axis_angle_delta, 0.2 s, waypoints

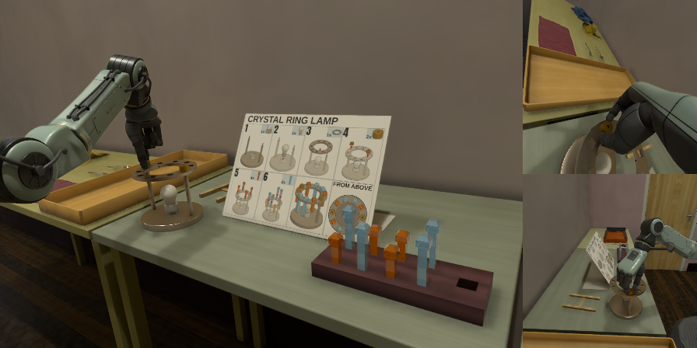R 636 453 161, -1 0 -100, 50 87 0, 14, tips 19 32 149, 22 78 149, 8 54 84, -14 50 75. Base. Camera 297 -530 397, 56 77 -29, 79 -61 -9

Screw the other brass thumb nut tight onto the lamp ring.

position: 0.0 0.0 0.0; gripper: 1.1; thumb: -1.3 0.4 -0.1; index: 1.3 -0.4 0.0; middle: 0.0 0.0 -0.1; ring: 0.0 0.0 0.0
base: 0.0 0.0 0.0
